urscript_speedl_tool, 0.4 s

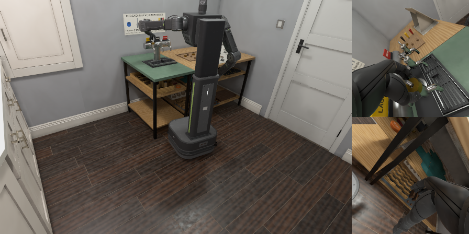R 436 914 2030, 20 98 2, -56 10 82, 81, tips 13 -10 103, 18 89 104, 3 90 105, -11 90 102, -24 88 86. L -217 522 2216, 1 100 0, -72 1 -69, 28, tips 14 -19 104, 20 -60 105, 5 -60 105, -8 -34 48, -18 -34 43. Base. Camera 1515, 3 55 84, 100 -5 0

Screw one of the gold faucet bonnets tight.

speedl(in_tool([0.000, 0.000, 0.000, 0.00, 0.00, 0.00]), a=5) # right
rq_move(0) # right
set_thumb([0.000, 0.000, 0.000]) # right
set_index([0.000, 0.000, 0.000]) # right
set_middle([0.000, 0.000, 0.000]) # right
set_ring([0.000, 0.000, 0.000]) # right
set_little([0.000, 0.000, 0.000]) # right
speedl(in_tool([0.000, 0.001, 0.000, 0.00, 0.00, 0.00]), a=5) # left
rq_move(195) # left
set_thumb([-0.005, 0.057, 0.020]) # left
set_index([0.005, -0.032, 0.009]) # left
set_middle([0.001, -0.029, 0.011]) # left
set_ring([0.001, -0.003, -0.001]) # left
set_little([-0.001, -0.002, 0.000]) # left
set_base([0.000, 0.000, 0.000])
